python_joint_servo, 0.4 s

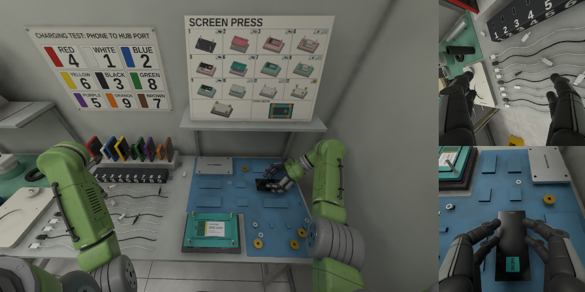R joints 20 4 75 24 105 -151 54, 539 -201 51, -2 67 -74, 100 2 0, 35, tips 18 -26 147, 18 26 147, -18 31 148, -18 -31 148. L joints 33 -26 87 71 114 133 161, 418 504 131, 19 47 -86, -26 -82 -51, 126, tips 18 74 147, 18 -74 146, -18 -74 146, -18 74 147. Torso joints 586. Base. Camera 117 3 639, 74 3 -68, 4 -100 0
right.servo_j([0.356, 0.078, 1.303, 0.411, 1.833, -2.628, 0.950])
right.gripper.move(0.035)
right.move_thumb(0.018, -0.026, 0.147)
right.move_index(0.018, 0.026, 0.147)
right.move_middle(-0.018, 0.031, 0.148)
right.move_ring(-0.018, -0.031, 0.148)
left.servo_j([0.581, -0.451, 1.517, 1.235, 1.984, 2.319, 2.813])
left.gripper.move(0.126)
left.move_thumb(0.018, 0.074, 0.147)
left.move_index(0.018, -0.074, 0.146)
left.move_middle(-0.018, -0.074, 0.146)
left.move_ring(-0.018, 0.074, 0.147)
torso.move(0.586)
base.move(0.000, 0.000, 0.000)

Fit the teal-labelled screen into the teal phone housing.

right.servo_j([0.245, -0.327, 1.686, 0.558, 1.894, -2.670, 1.160])
right.gripper.move(0.036)
right.move_middle(-0.018, 0.016, 0.144)
right.move_ring(-0.018, -0.016, 0.144)
left.servo_j([0.581, -0.449, 1.523, 1.231, 1.980, 2.324, 2.809])
left.move_middle(-0.018, -0.074, 0.147)
torso.move(0.584)
